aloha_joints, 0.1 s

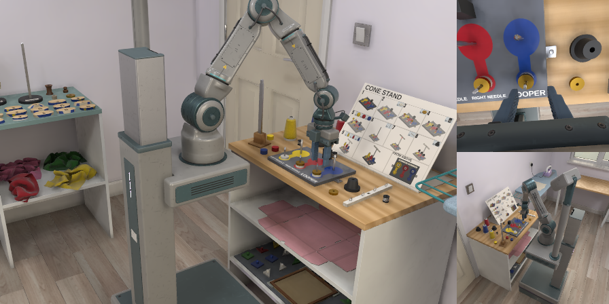R joints 1 29 -36 124 30 35 -58, 407 -207 842, 0 0 -100, -1 -100 0, 46. Torso joints 466. Base. Camera -706 -1329 1524, 50 77 -39, 84 -54 1
[0.010, 0.510, -0.627, 2.171, 0.519, 0.616, -1.006, 0.42, 0.466, 0.000, 0.000, 0.000]

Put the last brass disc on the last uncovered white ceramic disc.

[0.103, 0.526, -0.649, 2.108, 0.505, 0.673, -1.088, 0.42, 0.466, 0.000, 0.000, 0.000]
